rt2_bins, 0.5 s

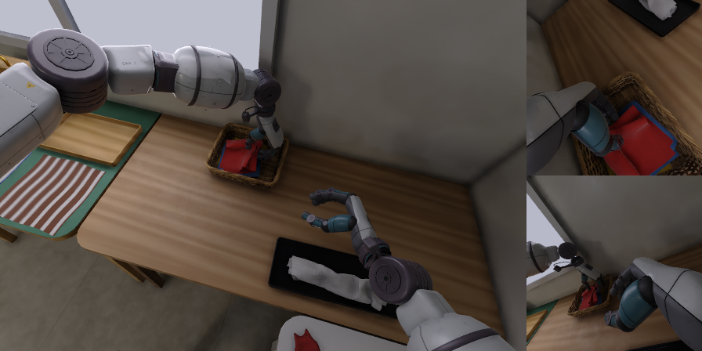R 680 -218 200, 3 86 -52, 100 -3 0, 37, tips 21 29 153, 30 86 155, 6 87 154. L 873 48 72, -9 47 -88, -15 87 47, 33, tips 21 -31 153, 30 -84 154, 6 -84 154. Base. Camera 323 -216 777, 54 22 -81, 46 -88 7

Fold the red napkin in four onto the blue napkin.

0 128 128 128 128 128 128 176 128 128 128 128 128 128 128 128 128 132 110 140 127 128 128 185 128 128 128 128 128 128 128 128 128 128 128 128
